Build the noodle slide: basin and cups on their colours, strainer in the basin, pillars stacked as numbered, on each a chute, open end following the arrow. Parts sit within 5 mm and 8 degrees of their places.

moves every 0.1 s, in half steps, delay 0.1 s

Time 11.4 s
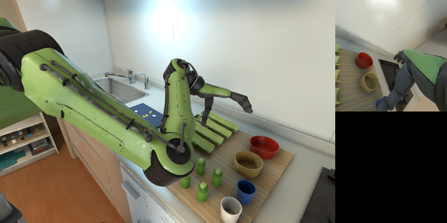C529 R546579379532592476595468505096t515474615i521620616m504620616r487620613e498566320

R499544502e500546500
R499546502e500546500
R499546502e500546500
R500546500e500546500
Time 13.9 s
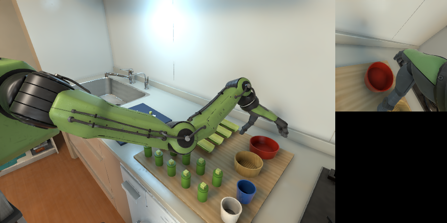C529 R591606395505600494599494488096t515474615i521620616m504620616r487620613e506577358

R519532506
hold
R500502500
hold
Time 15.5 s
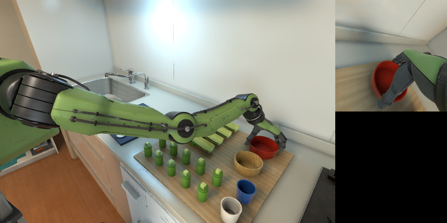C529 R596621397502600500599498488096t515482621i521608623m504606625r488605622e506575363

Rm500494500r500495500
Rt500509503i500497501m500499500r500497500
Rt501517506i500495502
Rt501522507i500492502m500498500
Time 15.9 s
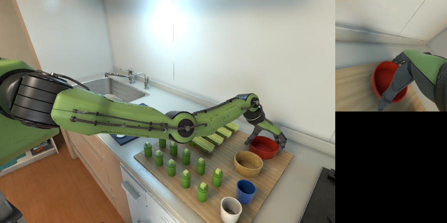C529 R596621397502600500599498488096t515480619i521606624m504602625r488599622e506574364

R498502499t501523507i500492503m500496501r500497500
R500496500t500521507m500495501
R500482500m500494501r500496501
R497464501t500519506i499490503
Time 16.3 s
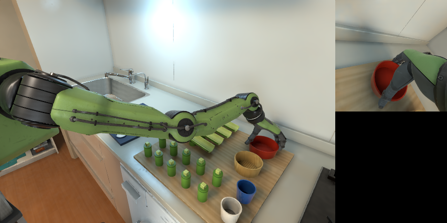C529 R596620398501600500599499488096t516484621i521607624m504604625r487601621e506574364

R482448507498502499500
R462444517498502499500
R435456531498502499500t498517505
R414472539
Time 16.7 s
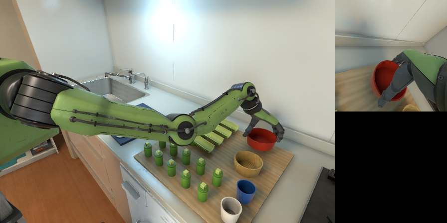C529 R591610400502600499599498486096t516484622i521607624m504604625r487600622e506576362

R403482544497496501500
R406482543497490501500
R416484538499488502500
R433488530499490502500
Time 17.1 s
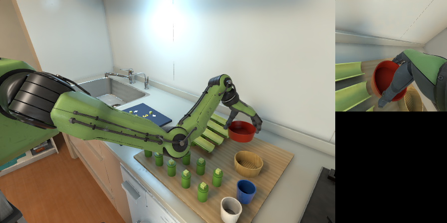C529 R572606408503600498600497491096t515484622i521607624m504604625r487600622e501585360

R462494518499494502500t498518505r501496501
hold
hold
hold
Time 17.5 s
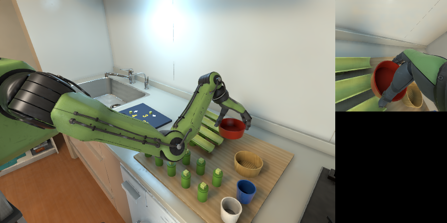C529 R565605411502600497600498494096t514484621i521607624m504604625r487600622e498589360

hold
hold
R499498502
R499498502500500500500
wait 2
R499498502
R499490502e500492500
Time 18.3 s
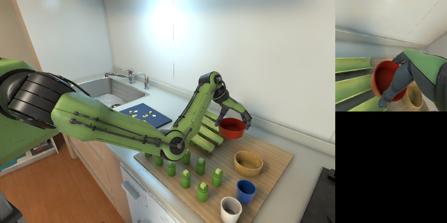C529 R565605411502600498600498494096t514484621i521607624m504604625r487600622e499589360

R500480500e500482500
R498470499t499517505r501497500e500472500
R498462499e500464500
R500454500e500456500
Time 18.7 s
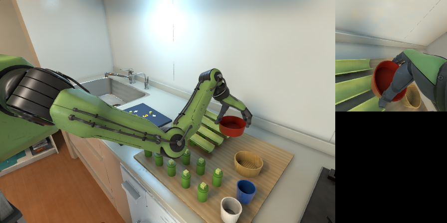C529 R565601411502600498600498494096t514484621i521607624m504604625r488600622e499585361

R500446500e501452503
R500448500e501454503
R500454500e502456501
R500458500e500458500
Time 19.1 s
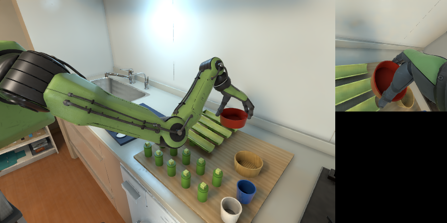C529 R565591411502600498600498494096t514484621i521607624m504604625r488600622e499576361

R498458499e500458500
R498458499e500458500
R500456500e500458500
R499458502e500458500
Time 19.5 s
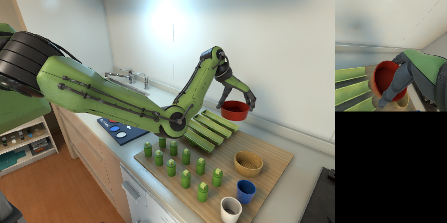C529 R565582411502600498600498494096t514484621i521607624m504604625r488600622e499567361

R499456502e500456500
R497458501t499516505m501493501r500496501e498456499
R500456500e500454500
R500454500e500454500
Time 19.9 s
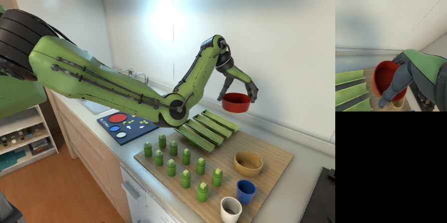C529 R565573412502600498600498494096t514484621i521607624m504604625r488600622e499558361

R500452500e500454500
R498452499e500454500
R498454499e500454500
R500452500e500454500
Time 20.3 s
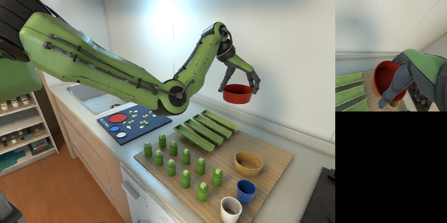C529 R565564411502600498600498494096t514483621i521606624m504603625r487600622e499549361

R500454500e500456500
R499458502e500458500
R499456502t501517505i499492503m500494501e500458500
R500458500e500458500
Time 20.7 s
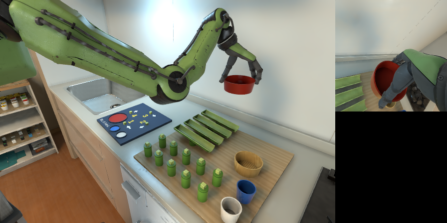C529 R565555411502600498600498494096t514483621i521606624m504603625r487600622e499540361

R500456500e500458500
R498458499e500458500
R497462501e498460499
R498470499e497462497
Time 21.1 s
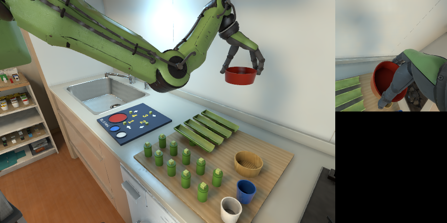C529 R565546411502600498600498494096t515483621i521606624m504602626r487599622e499531361

R500480500e496474498
hold
hold
hold
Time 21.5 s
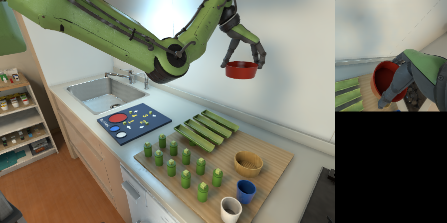C529 R565542411502600498600498494096t515483621i521606624m504602626r487599622e498525360

Rt499518505m500496500r501498500
hold
B500500501
B500500508
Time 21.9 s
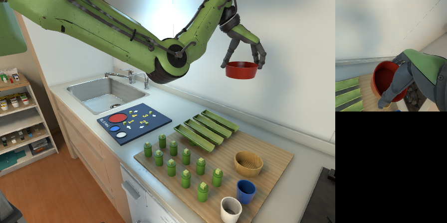C529 R565542411502600498600498494096t515483621i521606624m504602626r488599622e498526360

B500500523
R498498504 B500500542
R497498507500498500500 B500500557
B500500566
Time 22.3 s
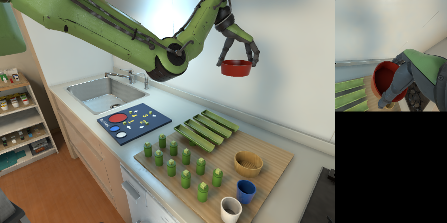C529 R561542421502600498600498500096t515483621i521606624m504602626r488599622e497525367

R496500503 B500500570
B500500570
B500500564
B500500552
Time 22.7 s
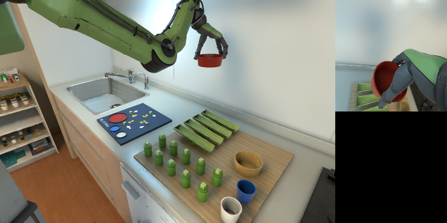C529 R543542455502600498598498520096t515483621i521606624m504602626r488599622e491526389

B500500536
R501498499 B500500518
R503498497
R504498496
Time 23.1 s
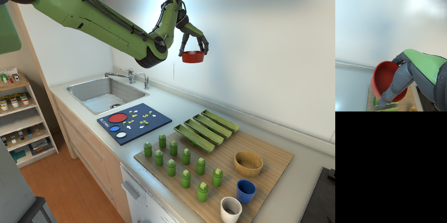C529 R529542473503600498595498531096t515483621i521606624m504602626r488599622e485526401

hold
hold
R496498501500500500500
R497498500
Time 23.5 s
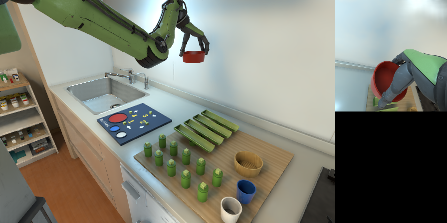C529 R530542472503600498595498531096t515483621i521606624m504602626r488599622e486526400

hold
hold
R477514500500494500500
R451532502500488500500
